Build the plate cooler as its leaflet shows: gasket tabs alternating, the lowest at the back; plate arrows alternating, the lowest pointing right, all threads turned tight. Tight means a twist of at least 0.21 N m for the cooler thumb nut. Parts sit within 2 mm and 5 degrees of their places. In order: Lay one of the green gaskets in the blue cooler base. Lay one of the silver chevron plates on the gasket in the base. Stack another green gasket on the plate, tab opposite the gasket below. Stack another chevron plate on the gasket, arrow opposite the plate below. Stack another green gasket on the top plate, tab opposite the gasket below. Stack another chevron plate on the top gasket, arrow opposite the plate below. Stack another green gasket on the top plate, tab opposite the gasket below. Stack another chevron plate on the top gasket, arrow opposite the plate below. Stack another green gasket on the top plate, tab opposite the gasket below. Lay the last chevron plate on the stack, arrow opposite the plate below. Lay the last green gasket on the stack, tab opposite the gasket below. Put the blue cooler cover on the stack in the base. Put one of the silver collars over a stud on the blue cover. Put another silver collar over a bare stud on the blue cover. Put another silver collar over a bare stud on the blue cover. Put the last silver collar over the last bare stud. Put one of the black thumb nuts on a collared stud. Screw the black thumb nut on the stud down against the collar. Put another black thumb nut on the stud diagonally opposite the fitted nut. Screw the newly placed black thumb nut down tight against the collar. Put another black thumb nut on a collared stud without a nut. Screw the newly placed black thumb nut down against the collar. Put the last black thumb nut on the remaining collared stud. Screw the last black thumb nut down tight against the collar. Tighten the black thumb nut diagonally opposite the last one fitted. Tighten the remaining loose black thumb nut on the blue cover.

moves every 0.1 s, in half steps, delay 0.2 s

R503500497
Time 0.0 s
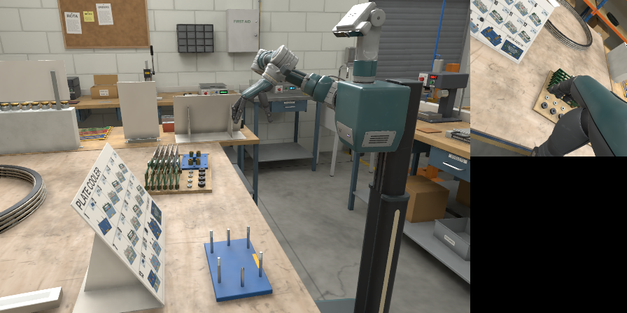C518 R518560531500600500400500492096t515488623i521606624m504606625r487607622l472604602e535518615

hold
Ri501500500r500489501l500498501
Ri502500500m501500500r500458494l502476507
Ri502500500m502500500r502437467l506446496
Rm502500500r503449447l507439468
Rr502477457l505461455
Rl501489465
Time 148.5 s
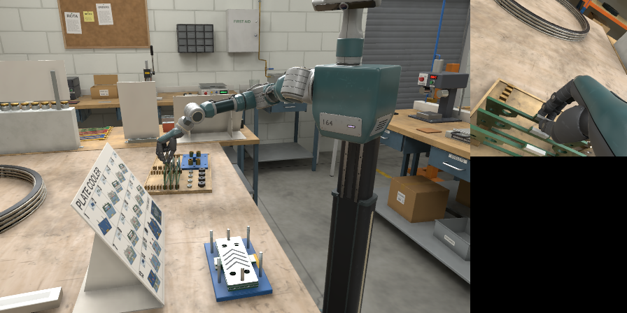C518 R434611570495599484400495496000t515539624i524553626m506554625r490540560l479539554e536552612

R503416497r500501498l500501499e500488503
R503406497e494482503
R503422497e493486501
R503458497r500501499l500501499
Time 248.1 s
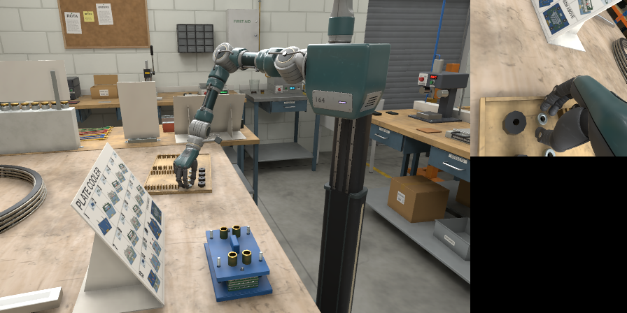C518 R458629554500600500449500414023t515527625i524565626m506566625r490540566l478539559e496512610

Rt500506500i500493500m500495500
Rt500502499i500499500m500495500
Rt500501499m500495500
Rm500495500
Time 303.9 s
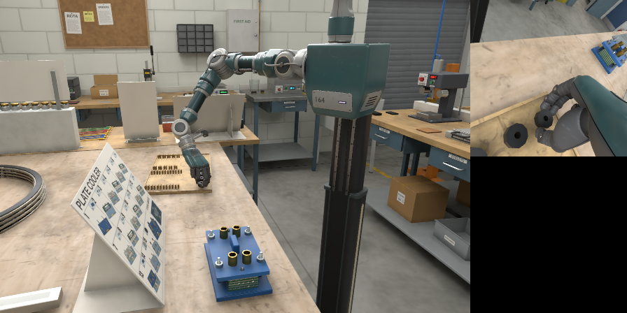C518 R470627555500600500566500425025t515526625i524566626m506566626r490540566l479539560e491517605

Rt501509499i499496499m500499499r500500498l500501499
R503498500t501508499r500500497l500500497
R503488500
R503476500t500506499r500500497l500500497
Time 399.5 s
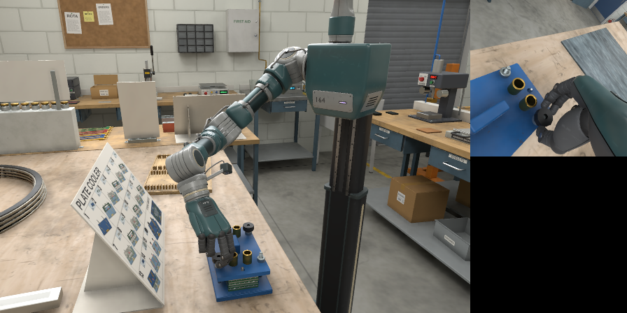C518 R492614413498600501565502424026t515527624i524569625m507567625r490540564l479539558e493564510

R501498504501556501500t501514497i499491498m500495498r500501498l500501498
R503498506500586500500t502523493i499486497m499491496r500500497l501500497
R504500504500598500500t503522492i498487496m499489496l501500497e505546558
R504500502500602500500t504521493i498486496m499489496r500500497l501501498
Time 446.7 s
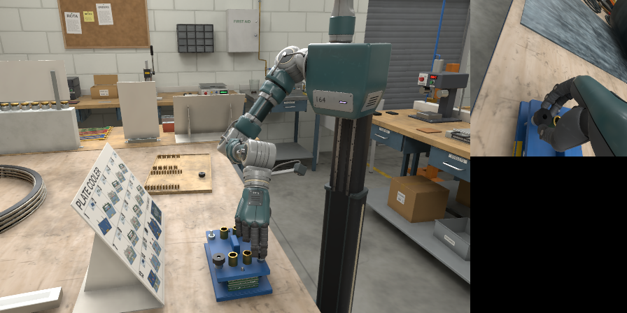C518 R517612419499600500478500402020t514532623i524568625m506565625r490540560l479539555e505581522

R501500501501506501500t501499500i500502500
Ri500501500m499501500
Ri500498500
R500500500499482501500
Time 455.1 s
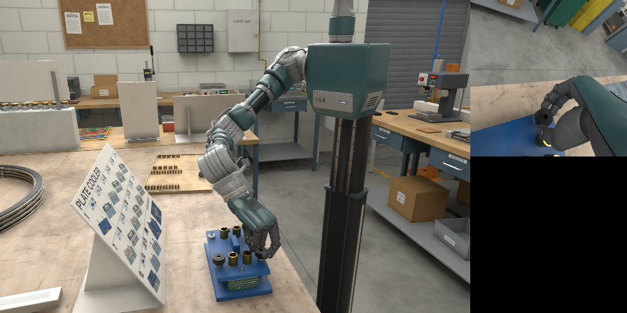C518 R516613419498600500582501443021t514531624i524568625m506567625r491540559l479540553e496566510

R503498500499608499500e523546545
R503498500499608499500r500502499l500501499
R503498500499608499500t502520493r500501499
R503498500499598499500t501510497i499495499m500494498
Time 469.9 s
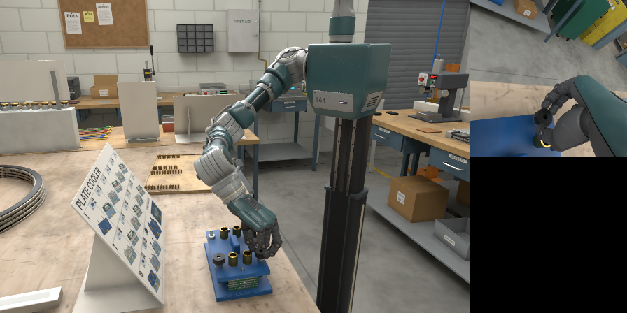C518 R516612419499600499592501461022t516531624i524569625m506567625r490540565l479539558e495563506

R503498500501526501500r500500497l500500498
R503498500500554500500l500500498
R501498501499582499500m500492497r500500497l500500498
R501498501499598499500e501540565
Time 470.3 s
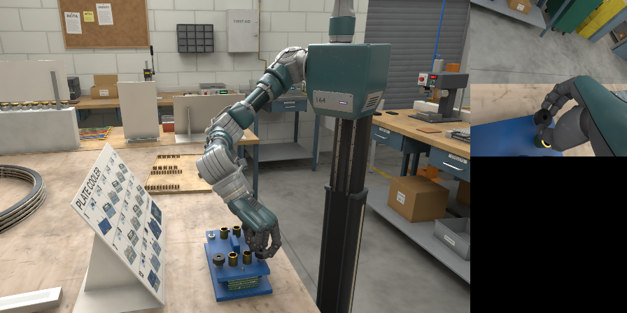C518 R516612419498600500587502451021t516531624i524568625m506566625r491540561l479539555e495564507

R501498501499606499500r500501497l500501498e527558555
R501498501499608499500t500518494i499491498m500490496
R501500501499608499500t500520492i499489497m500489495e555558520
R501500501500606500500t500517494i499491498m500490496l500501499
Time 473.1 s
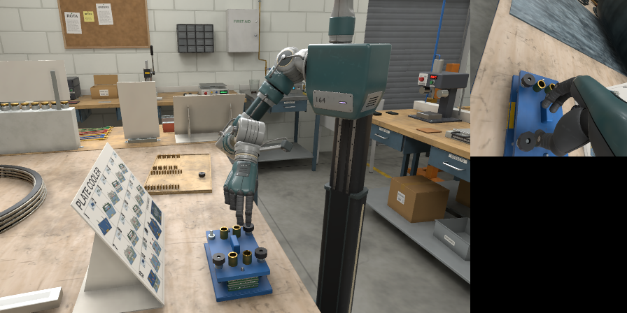C518 R509603443498600499481499402035t515522624i524572625m506572625r490541562l478539556e499581544

R471500604500466500500l500500502
R471500604501466501500
R471500604501468501500r500499501
R473500602500468500500
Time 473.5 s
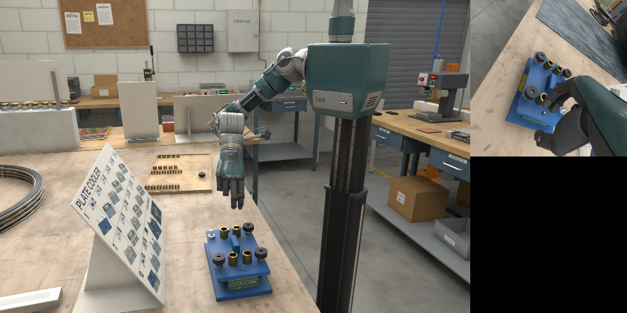C518 R503603465498600499506499400035t515522624i524572625m506572625r490541565l479539559e492570569

R471502604501470499500
R470502602501470499500
R470504602501468501500
R471504604501468501500
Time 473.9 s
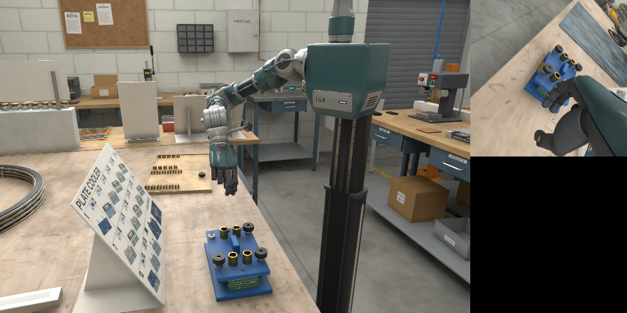C518 R497603487499600499529499404035t515522624i524572625m506572625r490540566l479539560e489550591

R471506604501468501500
R470506602500468500500
R470508602500468500500
R471508601501468501500
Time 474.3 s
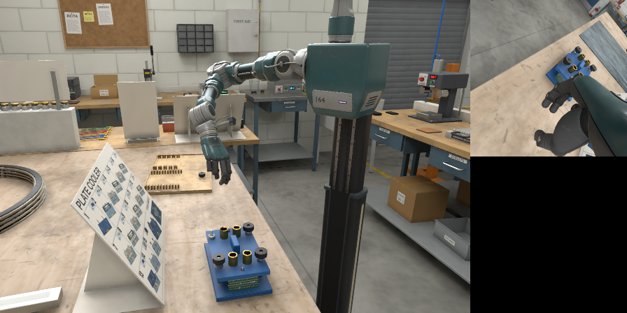C518 R490604509499600499549500413035t515522624i524572625m506572625r490540566l479539560e490526603

R473512602503468500500
R474512604501468499500
R473514605500466500500
R471516604501466501500
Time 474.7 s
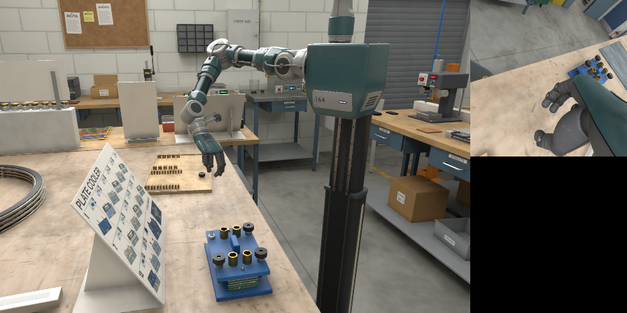C518 R483605530499600500567500426035t515522624i524572625m506572625r490540566l479539560e490507604

R473520602501466501500
R474522601501464501500
R474526601501464501500
R473530600503464500500
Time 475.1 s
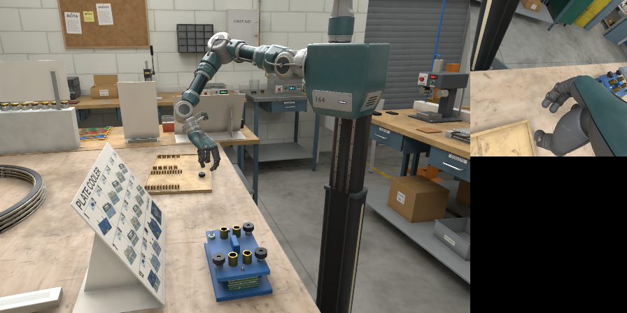C518 R477609552500600499583500444035t515522624i524572625m506572625r490540566l479539560e492502604

R473532600503462500500
R474534595501464501500
R485522563501476501500
R498510524
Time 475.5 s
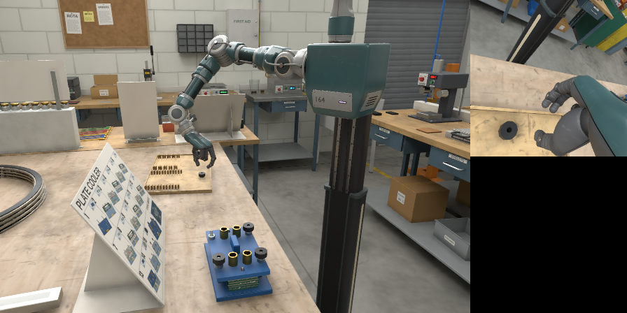C518 R471614573500600499594499467035t515522624i524572625m506572625r490540566l479539560e491505605

hold
hold
hold
hold
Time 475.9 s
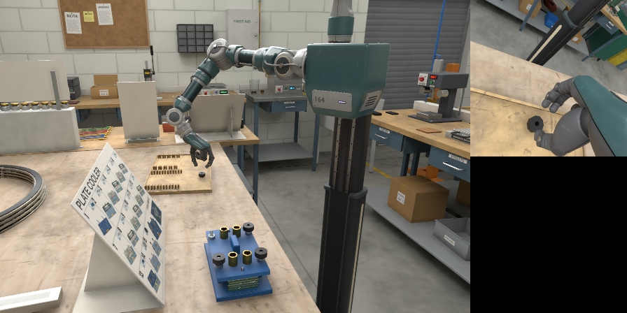C518 R469617582500600499597499477035t515522624i524572625m506572625r490540566l479539560e491508605

hold
R503500497
hold
hold
hold
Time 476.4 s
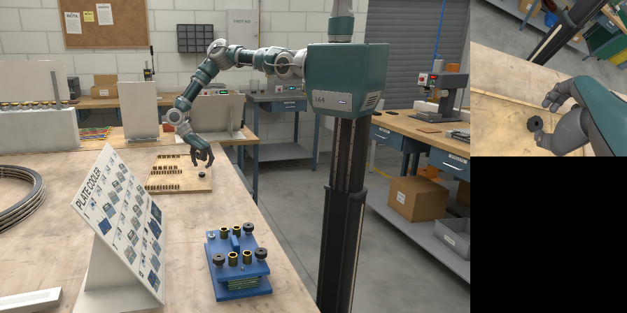C518 R469617581500600500597500477035t515522624i524572625m506572625r490540566l479539560e491508605

R501510499
R500524497
R499532496
R499530496
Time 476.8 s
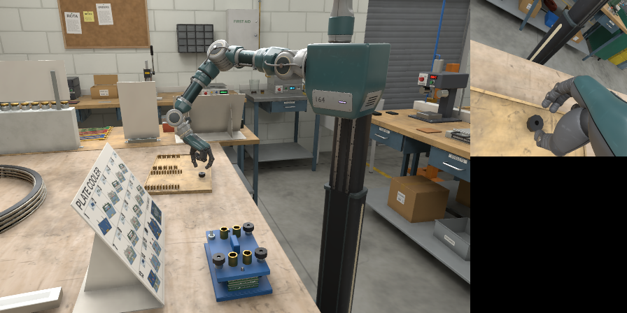C518 R468619581500600500597500477035t515522624i524572625m506572625r490540566l479539560e491509605

R500526497
R504522499
R503512500
hold
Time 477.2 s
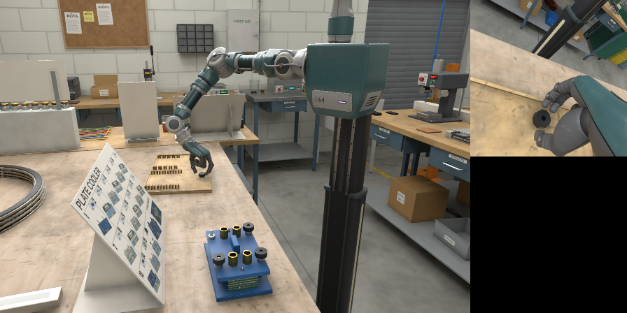C518 R468625580500600500597499477035t515522624i524572625m506572625r490540566l479539560e491516605

hold
Rt500502500i500498500m500498500
Rt500504500i500496500m500496500
hold
Rt500503500i500496500m500496500
Rt500503500i500496500m500496500
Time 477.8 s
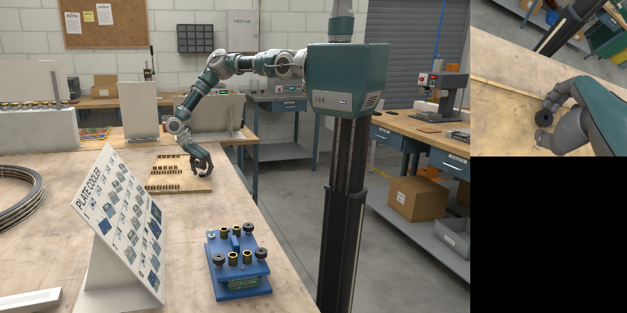C518 R468626580500600500597500477032t515524624i524570625m506571625r490540566l479539560e491518605

Ri500496500m500496500
Rt499500500i500496500m500496500
Rt500501500i499500500m501500500
Rt500506499i499499500m500499500r500501498l500500498
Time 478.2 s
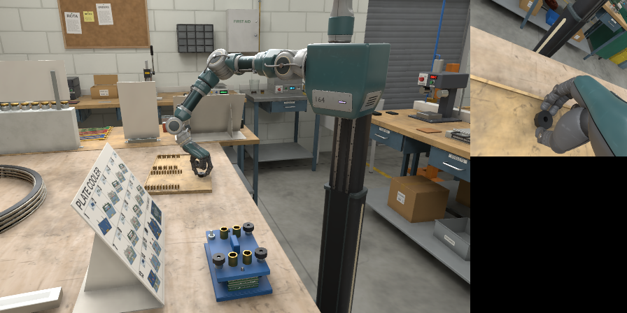C518 R468626580500600500597500477025t516526624i524566625m506566625r490540566l479539560e491518605

Rr500500497l501500497
R503498500t500507499i500497499m500498499r500500497
R503490500i500496499m500497499r500500497l501500497
R504476499m500496499r500500497
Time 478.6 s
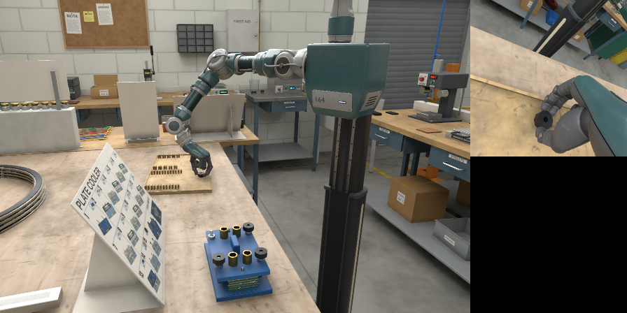C518 R468626581500600500597500477024t515527624i523566626m506566625r490540564l479539558e491518605

R504450499l500501498
R503434500
R503450500t501506499m500497499r500501498l500501499
R503478500
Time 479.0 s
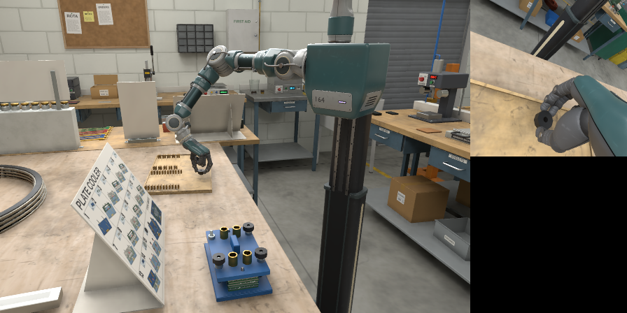C518 R468621580500600500597500477023t515527624i524565625m506565625r490540561l479539555e491513605

hold
hold
R509492454500506500500
R517484410500512500500
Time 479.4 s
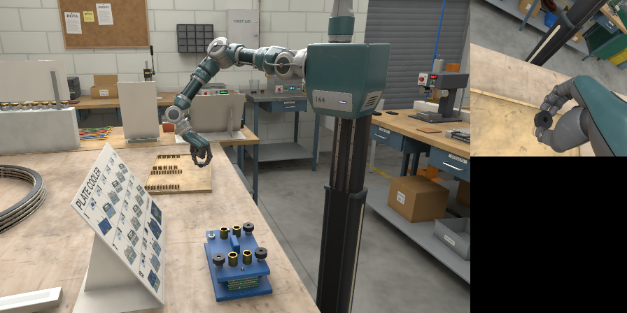C518 R468615581500600500597500477023t515527625i524565625m506565625r490541559l479540554e491507605

R519480386500516500500
R518480387500516500500
R518482390500516500500
R518484390500516500500
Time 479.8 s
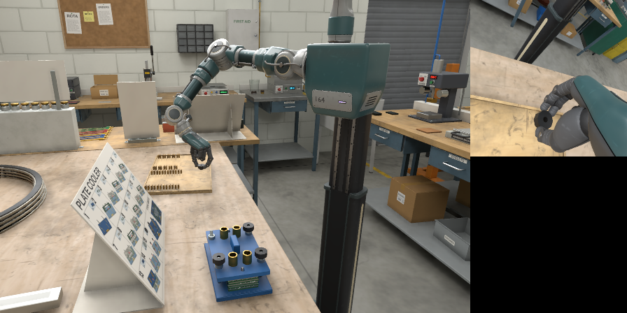C518 R470613566500600500596500470023t516527625i524565625m506565625r490541559l479540554e491509605

R519486392500516500500
R519486389499514501500
R519486389499514501500
R519486389500514500500
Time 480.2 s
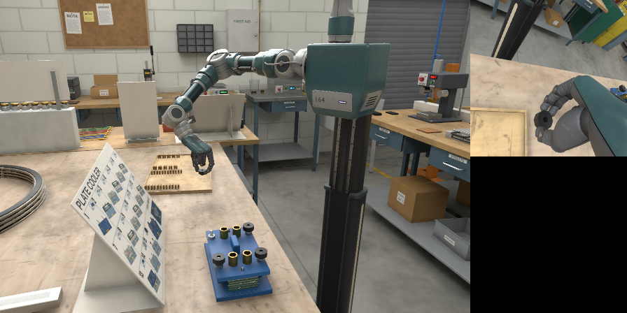C518 R473610543500600501592501460023t516527625i524565625m506565625r490541559l479540554e490519604

R521486390499514499500
R521488390499514499500
R521490390500514500500
R519490389500514500500
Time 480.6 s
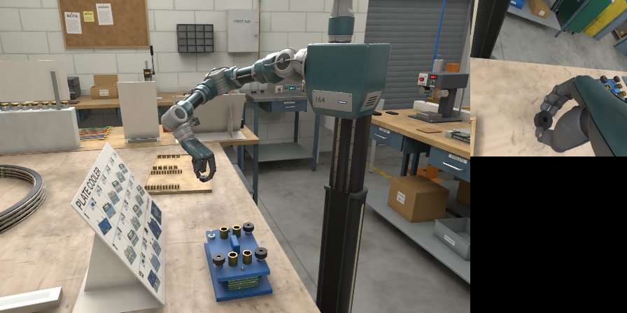C518 R476608520499600501587501451023t516527625i524565625m506565625r490541559l479540554e488536597

R519490389499514501500
R519490392499514501500
R519492392500514500500
R519492392500514500500
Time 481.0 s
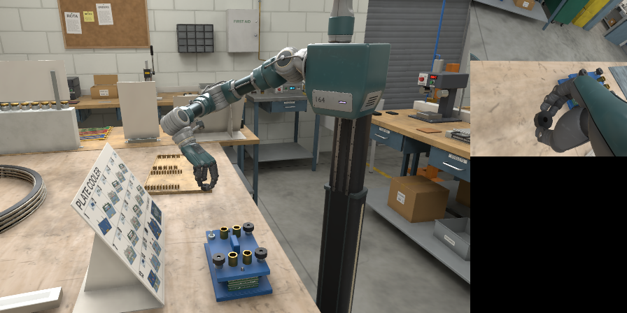C518 R479606497499600501582501443023t516527625i524565625m506565625r490541559l479540554e484551583

R519492389499514501500
R519494389499516501500
R521494390500516500500
R520496393500516500500
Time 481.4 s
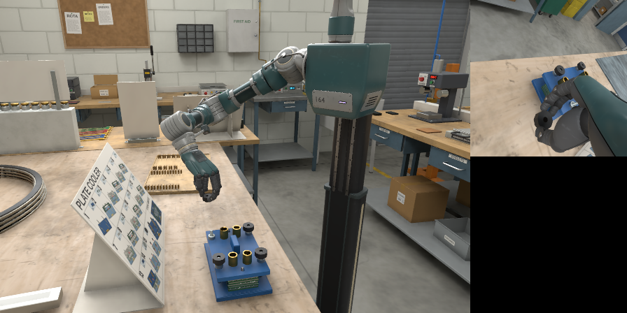C518 R482605474499600501576502435023t516527625i524565625m506565625r490541559l479540554e482560564

R518498396499516501500
R517504407499514501500
R513510435499510501500
R508518471
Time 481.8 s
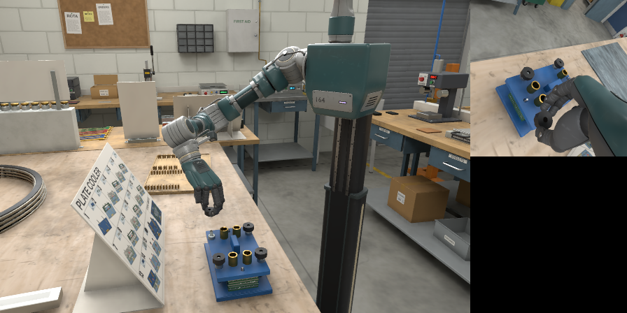C518 R486604451499600502568502426023t516527625i524565625m506565625r490541559l479540554e483564545

R504514493
hold
hold
hold
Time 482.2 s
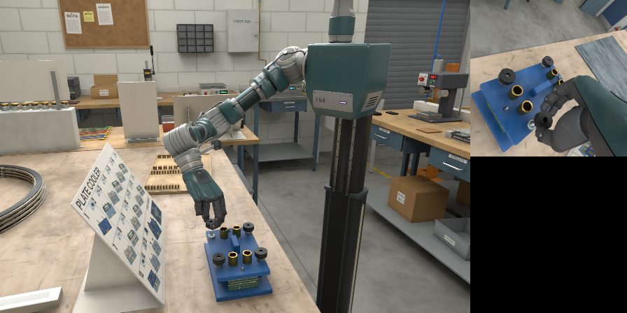C518 R487607442499600502564502424023t516527625i524565625m506565625r490541559l479540554e485565537

hold
R501506499
R500512497
R501514499
R503512500
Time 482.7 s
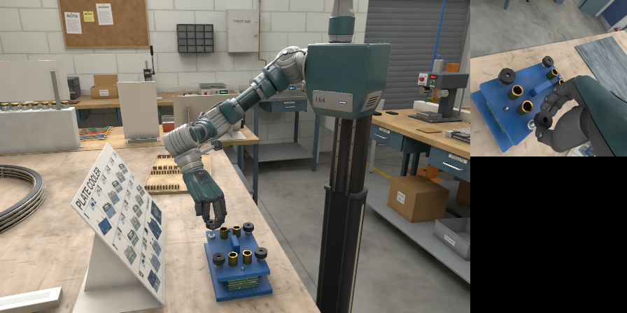C518 R487608442498600501564502424023t516527625i524565625m506565625r490541559l479540554e485565537

R503510500
R501512501
hold
Ri500498500r500501500
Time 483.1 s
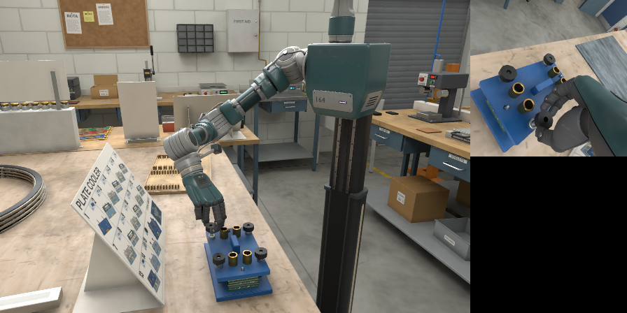C518 R487610442499600501564502424023t516527624i524565625m506565625r490541559l479540554e485566537

hold
hold
hold
R504502499t500508498m499496498
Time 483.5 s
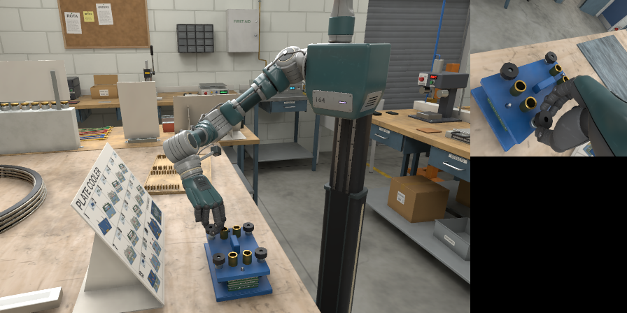C518 R487611442499600501565502424023t516527625i524565626m506565625r490542559l479540554e486567537

R504506499500504500500t500512497i499496499m499494498r499501498l500501499
R503504500500526500500i499495499l500501498
R501500499500552500500t500513497i499494499m500495499r500501498
R500500500500578500500r500501498l500500498
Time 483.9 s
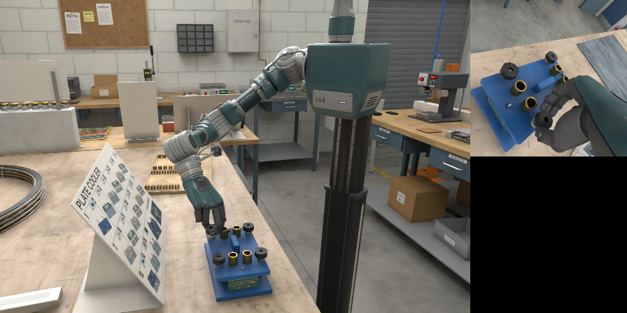C518 R487612442499600502564502423023t516527624i524565626m506564625r490542559l479541554e486567537

R500502500500596500500i499494498
R499502501499604499500
R499502501499606499500
R499502501500604500500
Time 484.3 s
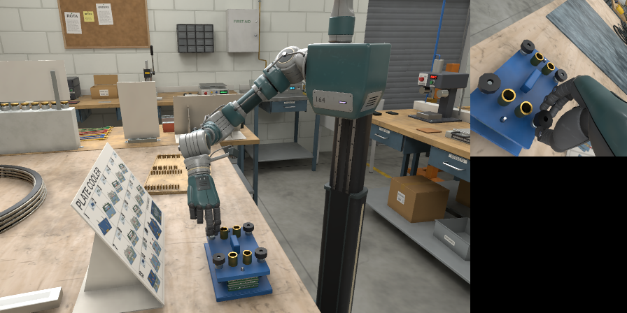C518 R487612442499600502509502400021t516527625i524565626m506563625r490543556l478541551e490572546

R499502501500600500500t500510497i499496499m500498499
R499502501500586500500t500504499i500499500m500499500
R497502503503566500500t501500500i500501500m500501500
R500502503503536500500t501499500i500502500m500502500
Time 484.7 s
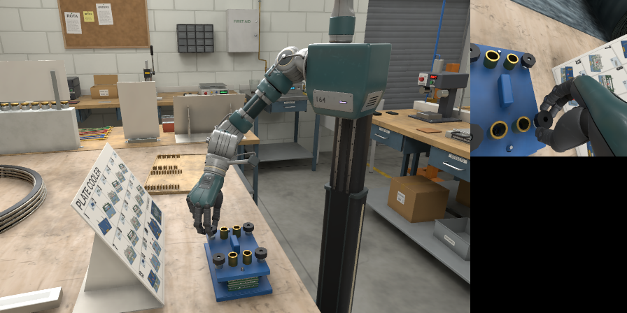C518 R487612442500600500448501415022t515527625i524564625m506563625r490543556l478541551e497580544

Rt501499500i500503500m500503500
R503500500501502501500t501499500i500503500m500503500
Rt501497500i500504500m500504500
hold
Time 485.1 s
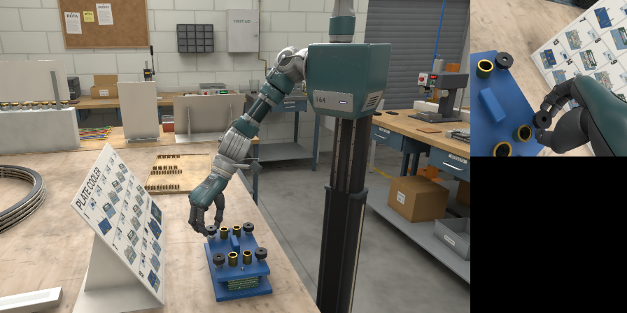C518 R486612443501600500425501434026t515524625i524566625m506564625r490543556l478541551e503584540

hold
Rt500501500m500502500r500498503l500500502
Rt499502500r500499503l500499503
Rr500498507l501498506
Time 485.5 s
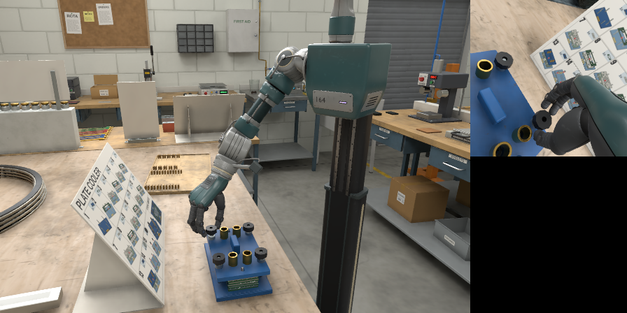C518 R486612443500600501424501435032t516522625i524570625m506568625r490543556l478541551e503584539

R506500500
Rm501500501r500500504l500500503
Rr500500502l500500502
R503498500r500500502
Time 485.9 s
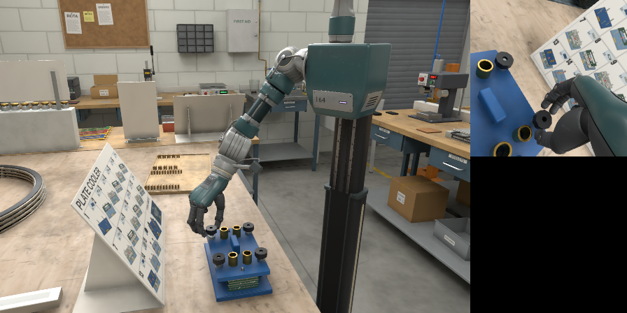C518 R486612443500600501424501435031t515523625i524570625m506569625r490541563l478539557e503584539

R503498500499486501500
R504496502499460501500l501500501
R506496503498432504500r500499501
R504496502500410503500
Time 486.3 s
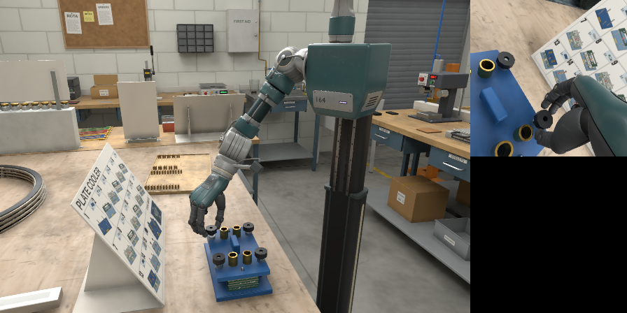C518 R486612443500600501427500432031t515524625i524570625m507569626r490541565l478539558e502583540

R503498500499398501500
R501496499499394501500
R501498499499396501500
R500498497500398500500
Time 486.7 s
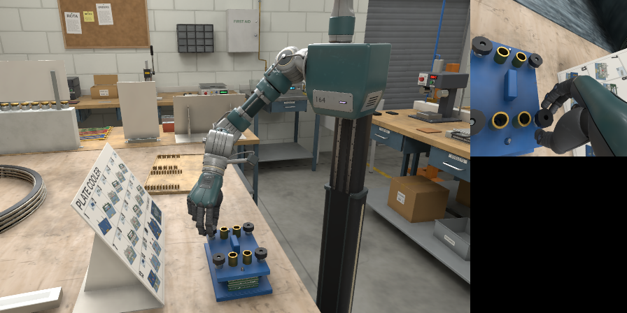C518 R487612443498600501477501403031t515524625i524570625m507569626r490540566l479539559e493575548

R500500497500402500500t500505500i499496500m500495500
R503498497499412499500t500506500i499495500m500494500
R504498499499440499500t500506500i500495500
R503498500499496499500t500503499i500499500m500498499
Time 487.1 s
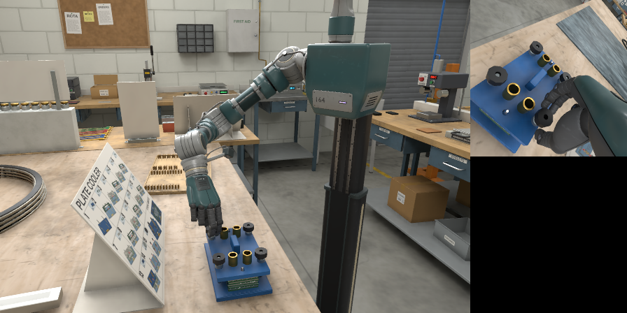C518 R486613443498600501547502412029t515524625i524570625m507568626r490540566l479539559e485566543

R503498503500546500500t501512496i499495498m499495497r500501498l500500499
R503498506500580500500t501520493i498491497m499492496r500500497l500500497e512522551
R506498503499596499500r500500497e530542546
R507496502499604499500t503520494i499488497m500490496r500500497l501500497e544554533
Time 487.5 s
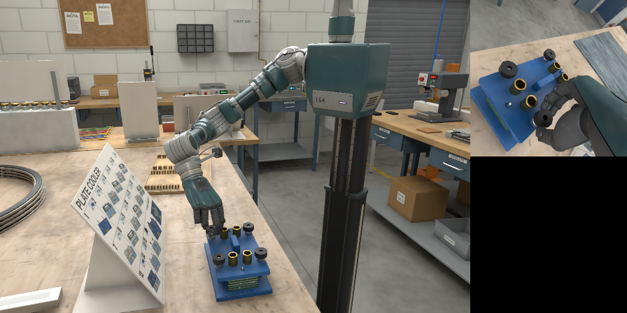C518 R486613443499600500556501417022t515529624i524567626m506565625r490540566l479539559e484565541

R507496502499606499500t504521492i499487496m500488495r500500497l501501498
R507496502500608500500r500500497l501501498
R507496502500606500500t504516494i498490497m500491496
R507496499500596500500t501506499i499496499m500496499r500500501l500499500
